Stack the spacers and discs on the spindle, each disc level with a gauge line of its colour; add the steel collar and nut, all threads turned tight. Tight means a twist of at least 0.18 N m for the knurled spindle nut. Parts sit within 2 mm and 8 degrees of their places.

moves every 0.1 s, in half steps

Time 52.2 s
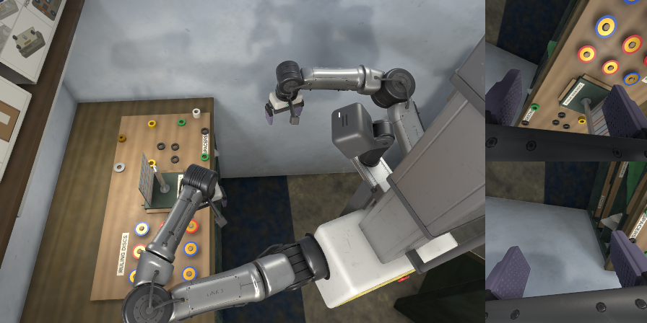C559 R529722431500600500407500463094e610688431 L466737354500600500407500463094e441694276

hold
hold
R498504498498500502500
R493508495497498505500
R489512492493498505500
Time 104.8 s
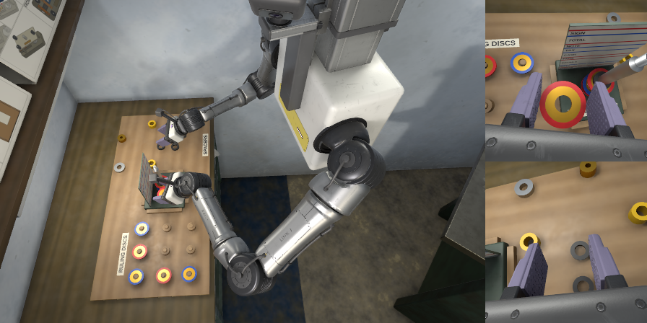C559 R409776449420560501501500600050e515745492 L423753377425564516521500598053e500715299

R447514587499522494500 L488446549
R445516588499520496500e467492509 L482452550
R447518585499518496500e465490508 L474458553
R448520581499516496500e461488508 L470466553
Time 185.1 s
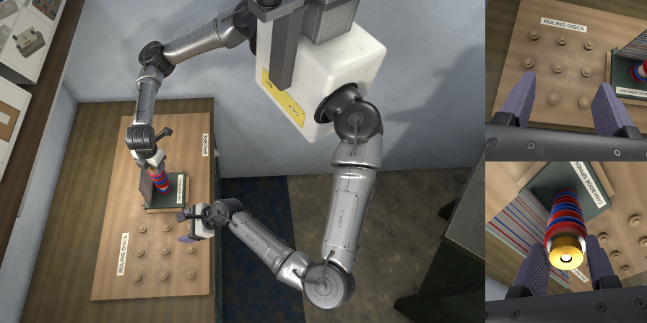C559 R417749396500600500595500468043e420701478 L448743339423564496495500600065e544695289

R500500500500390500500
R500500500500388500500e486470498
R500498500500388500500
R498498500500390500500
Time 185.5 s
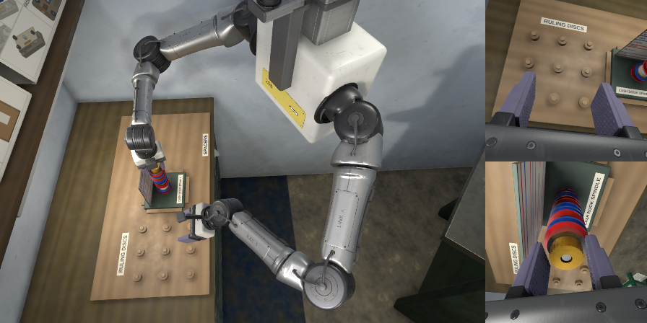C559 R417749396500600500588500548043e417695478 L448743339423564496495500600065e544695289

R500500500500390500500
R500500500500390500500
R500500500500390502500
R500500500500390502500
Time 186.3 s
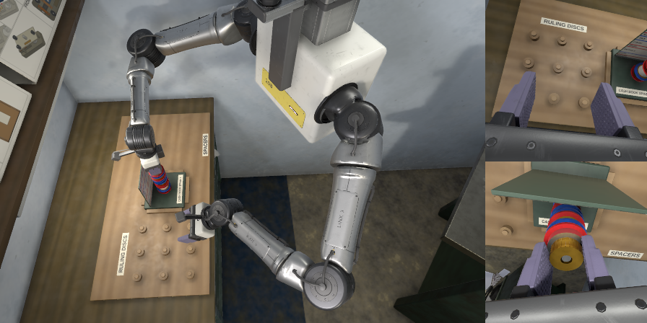C559 R417749396500600500460500592034e414687477 L448743339423564496495500600065e544695289

R500500500
R500500500500498500500
R500500500500500500492
hold
hold
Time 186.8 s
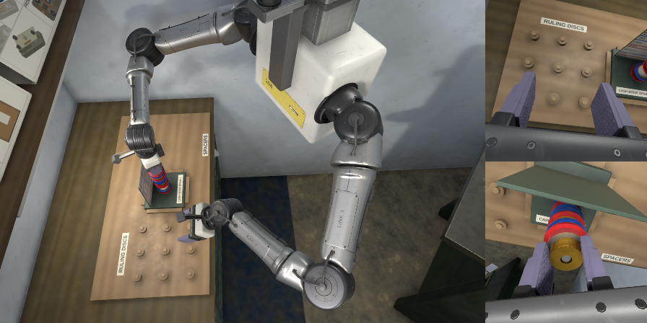C559 R417749396500600500455500589034e414687476 L448743339423564496495500600065e544695289

R500500500500524500500
R500500500500552500500
R500500500500580500500
R500500500500600500500
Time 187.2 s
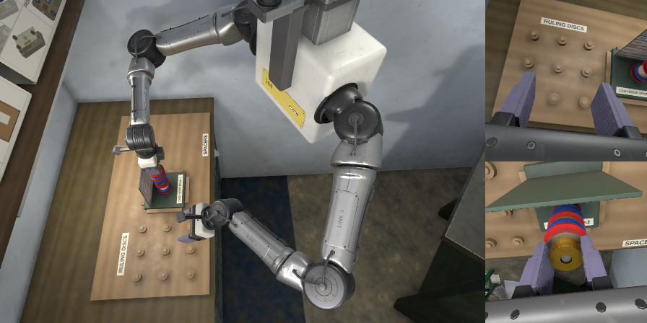C559 R417749396500600500497500600034e414689477 L448743339423564496495500600065e544695289

R500500500500608500500
R500500500500608500500
R500500498500608500500e506516501
R500500498500608500500
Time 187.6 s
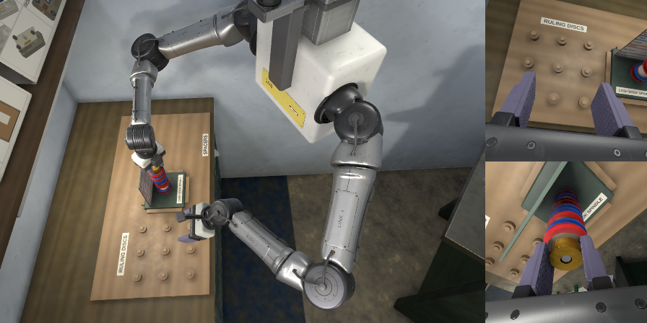C559 R417749396500600500569500572034e416693477 L448743339423564496495500600065e544695289

R500500498498610500500
R500500498498610500500
R500500498498608500500
R500500498498610500500
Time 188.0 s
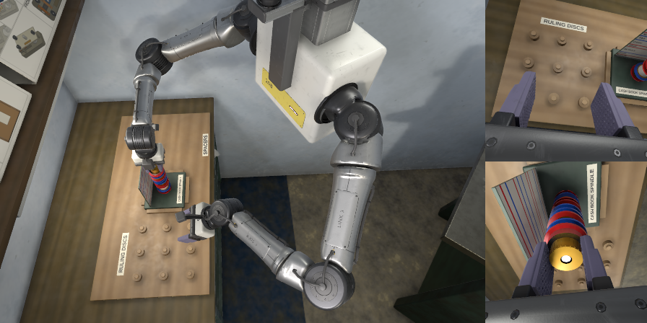C559 R417749396500600500600500509034e418698478 L448743339423564496495500600065e544695289

R500500498498610500500e510520500
R500500498498610500500
R500500498498608500500
R498500498498608500500
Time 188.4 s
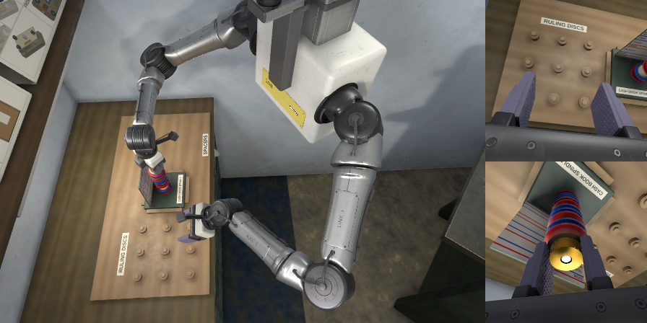C559 R418749396500600500575500434034e421703478 L448743339423564496495500600065e544695289

R498500498498608500500
R498500498500610502500
R498500498500610502500e514524498
R498500498498610502500
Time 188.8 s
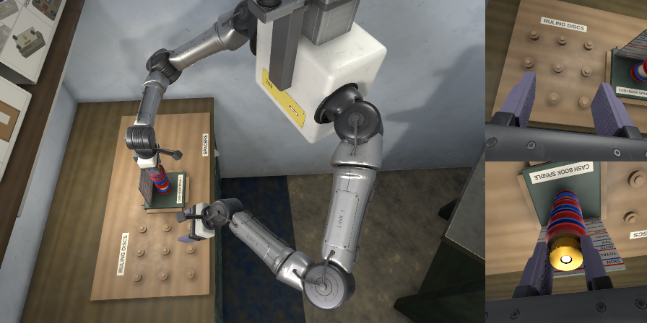C559 R418749396500600500495500400034e424709477 L448743339424564496495500600065e544695289

R498500498500608502500
R498500498500608502500
R498500500500610502500
R498500500500606500510e521528493
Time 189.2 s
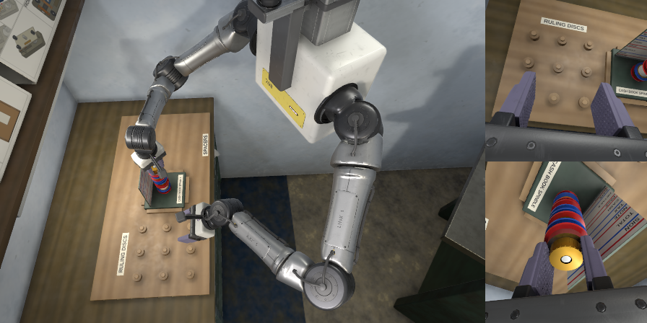C559 R417749396500600500424500435034e429716476 L448743339424564496495500600065e544695289

R498500500500588500509
R498500500500566502500
R500500500500538500500
R502500500500510500500
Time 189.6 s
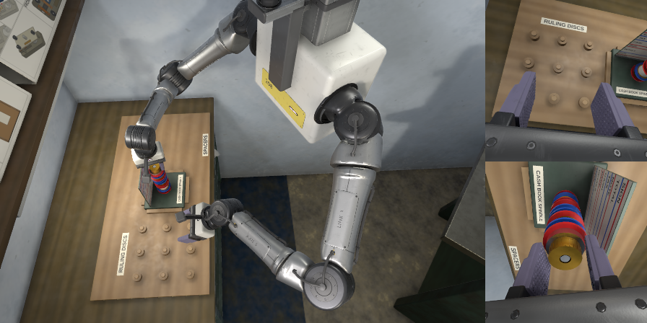C559 R417749396500600500405500470043e432720475 L448743339423564496495500600065e544695289

R500500500500476500500
R500500500500448500500
R500500500500420500500
R500500500500398500500e473464510
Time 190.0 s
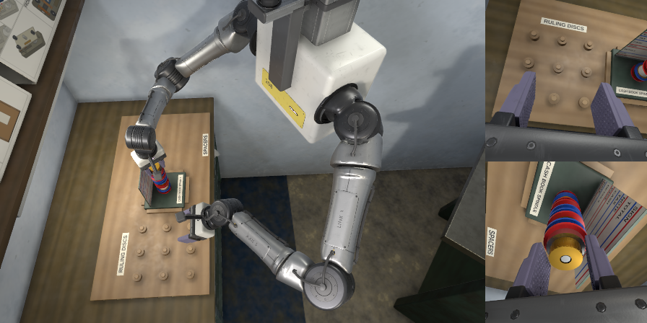C559 R417749396500600500427500432043e430717476 L448743339423564496495500600065e544695289

R500500500500390500500
R498500500500390500500
R500500500500388500500
R500500500500388500500
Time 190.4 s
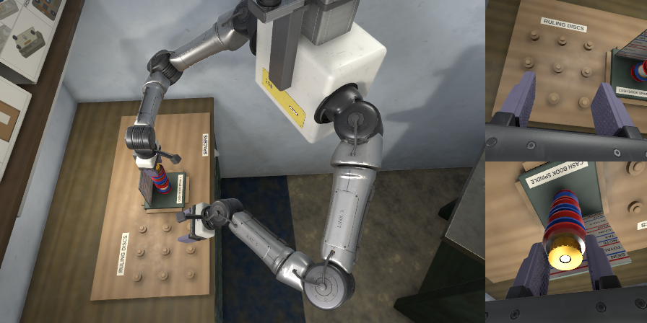C559 R417749396500600500501500400043e425710477 L448743339423564496495500600065e544695289

R500500500500388500500
R500500500500388500500e480466501
R500500500500388500500
R500498500500390500500
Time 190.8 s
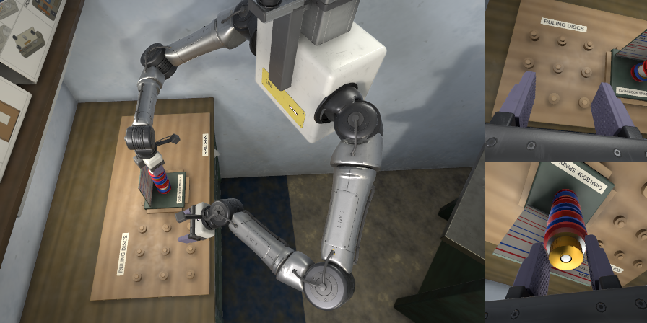C559 R417749396500600500574500433043e421703478 L448743339423564496495500600065e544695289

R500500500500390500500
R500500500500388500500
R500500500500388500500
R500500500500388500500
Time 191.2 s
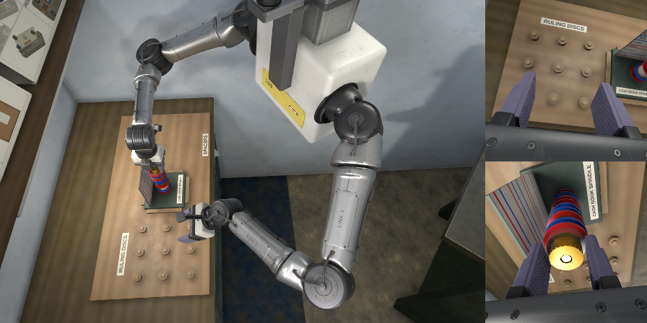C559 R417749396500600499600500509043e418699478 L448743339423564496495500600065e544695289

R500500500500390502500e486470498
R500500500500388502500
R500498500500388500500
R500500500502388500500
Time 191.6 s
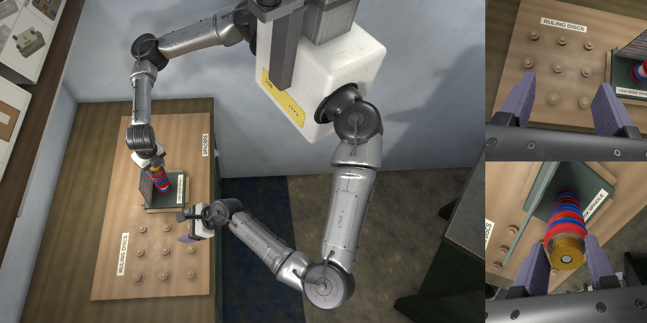C559 R417749396500600500569500573043e416693478 L448743339423564496495500600065e544695289

R500500500500390500500
R500500500500392500486
R500498500500408500500
R500500500500432500500
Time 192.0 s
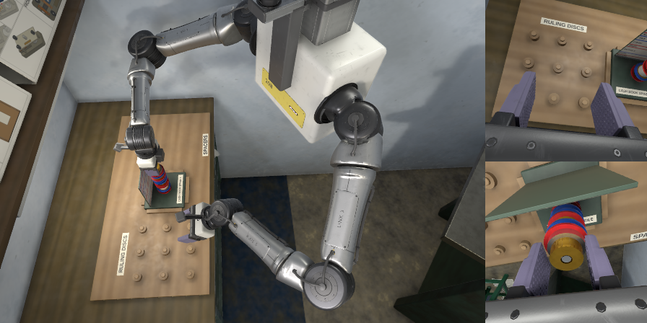C559 R417749396500600500494500600043e414689477 L448743339423564496495500600065e544695289

R500500500500462500500
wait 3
R500500500500500500492
hold
hold
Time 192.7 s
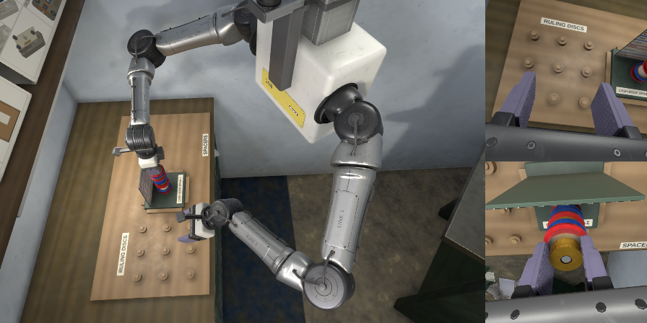C559 R417749396500600500483500599034e414689477 L448743339423564496495500600065e544695289

R500500500500532500500
R500500500500562500500
R500500500500566500500
R500500500500556500500e502504500
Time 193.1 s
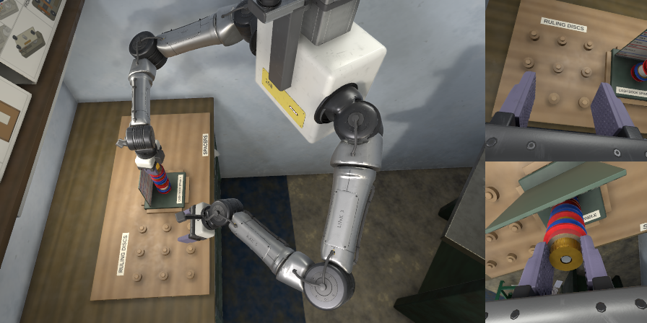C559 R417749396500600500521500598034e415691477 L448743339423564496495500600065e544695289

R500500500500552500500
R500500498500552500500
R500500498500552500500
R500500498500550500500
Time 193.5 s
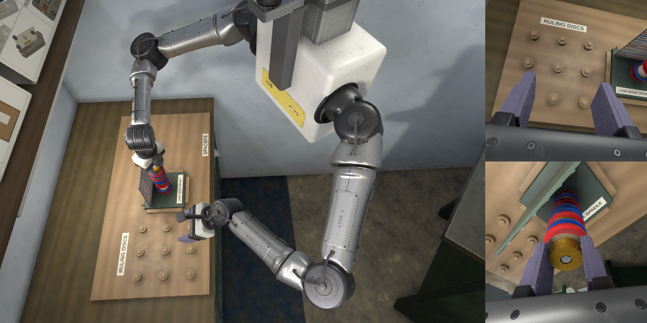C559 R417749396500600500556500583034e416692477 L448743339423564496495500600065e544695289

R500500498500550500500
R500500498500550500500
R500500498500552500500
R500500498500552500500
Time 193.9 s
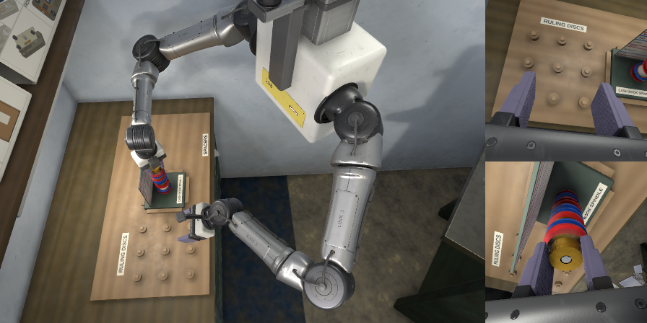C559 R417749396500600500583500556034e417694478 L448743339423564496495500600065e544695289

R500500498500550500500
R500500498500550500500
R500500498500550500500
R500500498500552500500e502506500
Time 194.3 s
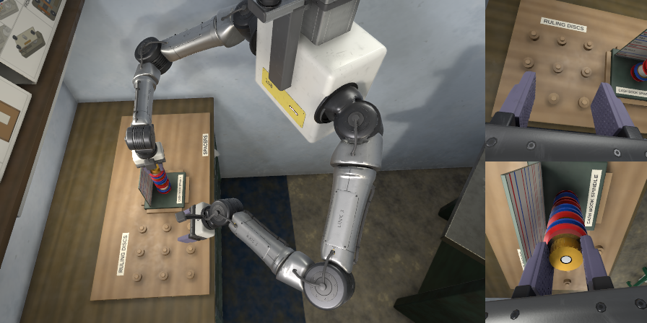C559 R417749396500600500598500521034e418697478 L448743339423564496495500600065e544695289

R500500498500552500500
R500500498500550500500
R500500498500550500500
R500500498500552500500
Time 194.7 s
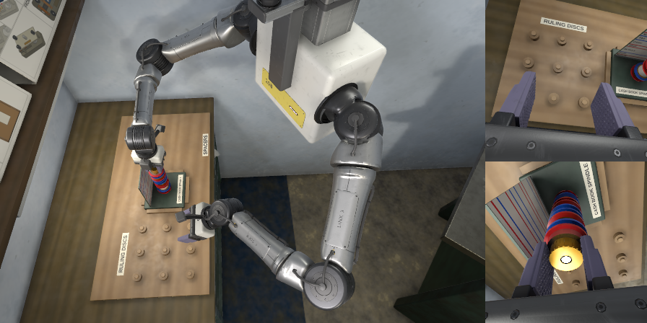C559 R417749396500600500599500484034e418699478 L448743339423564496495500600065e544695289

R500500498500552500500
R500500498498550500500
R500500498500550500500
R500500498500552500500
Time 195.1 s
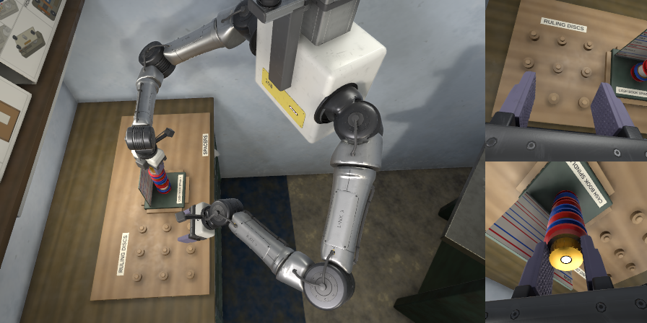C559 R417749396500600500586500449034e420702478 L448743339423564496495500600065e544695289

R498500498498552500500
R498500498500550500500
R498500498500540500500
R500500500500496500504
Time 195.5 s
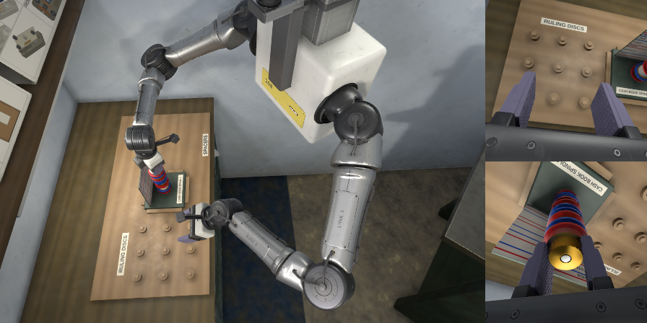C559 R417749396500600500569500428034e421704478 L448743339423564496495500600065e544695289

hold
hold
hold
hold
R500500502500512500492
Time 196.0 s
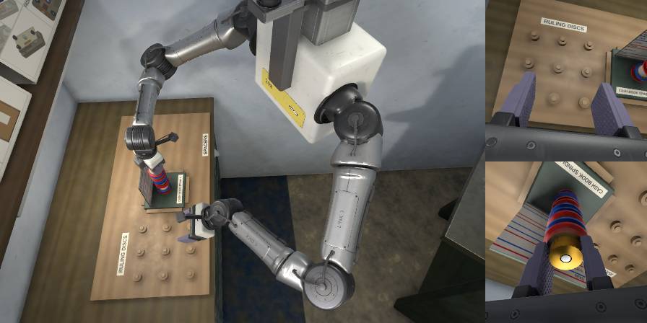C559 R417749396500600500573500432034e421704478 L448743339423564496495500600065e544695289

R500500502500528500500
R500500500500536500500
R500500500500534500500
R500500500500528500500
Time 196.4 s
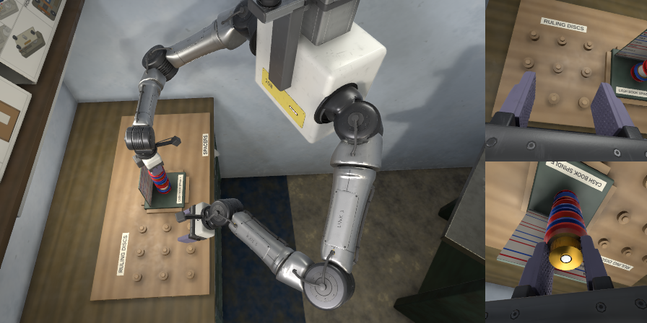C559 R417749396500600500557500418034e422705478 L448743339423564496495500600065e544695289

R500500500500520500500
R500500500500512500500
R500500500500508500504
hold
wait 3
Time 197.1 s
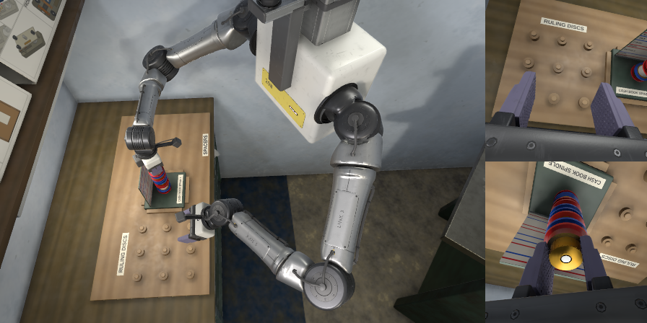C559 R417749396500600500554500416033e422706478 L448743339423564496495500600065e544695289

hold
R500500500500506500522
hold
hold
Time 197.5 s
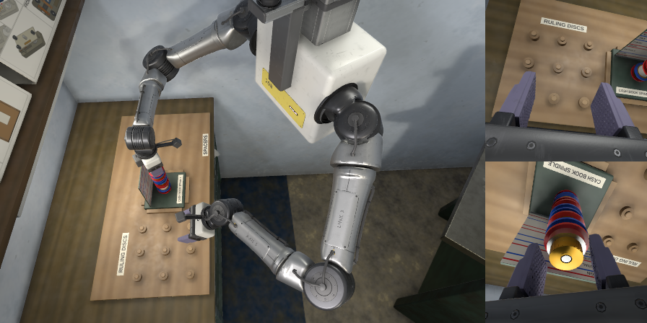C559 R417749396500600500552500415055e422706478 L448743339423564496495500600065e544695289

hold
R500494500
R500484500
R503468504
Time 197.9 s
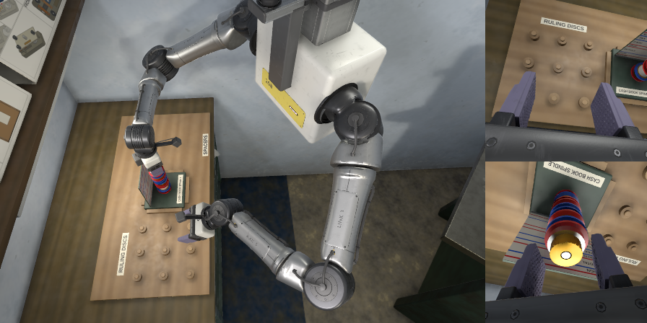C559 R417747396501600500552500414055e422705478 L448743339423564496495500600065e544695289

R507454507
R514440514
R524432524
R531436531e484464527
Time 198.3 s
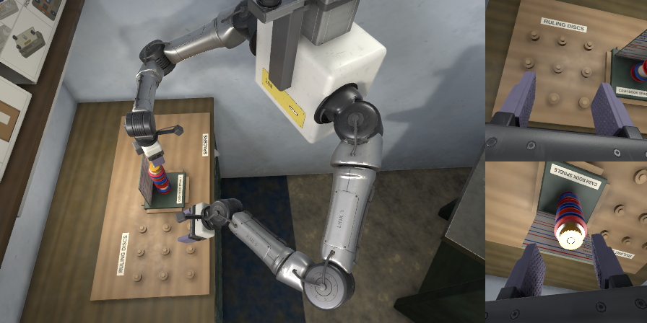C559 R421734400500600500552500414055e420702480 L448743339423564496495500600065e544695289

R532448535e482456529
R529464530e488466526
R524480523
R514490514
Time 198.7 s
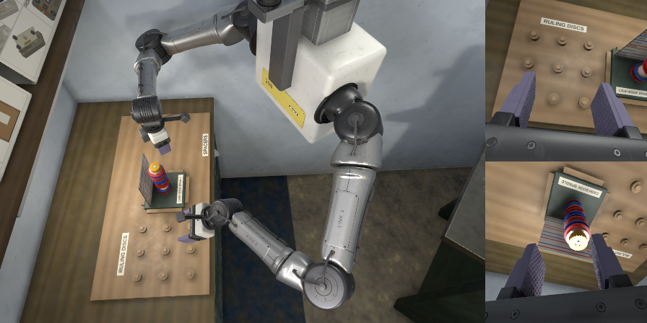C559 R427727406500600500552500414055e418695486 L448743339423564496495500600065e544695289

hold
hold
R500500500
hold
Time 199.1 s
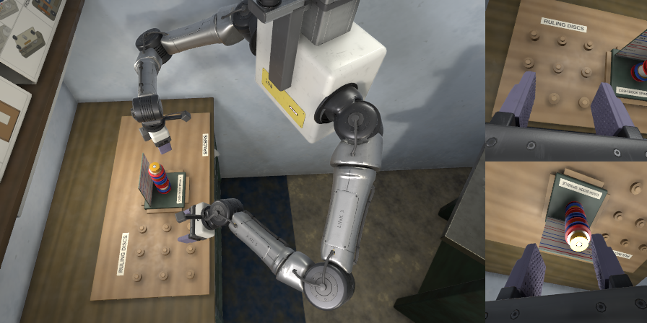C559 R427727406500600500552500414055e418695486 L448743339423564496495500600065e544695289

hold
hold
hold
hold
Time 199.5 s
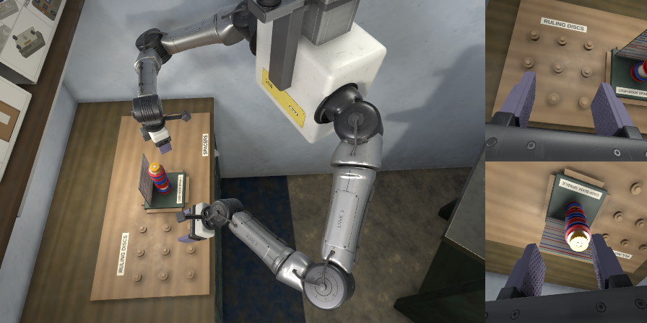C559 R427727406500600500552500414055e418695486 L448743339423564496495500600065e544695289

done
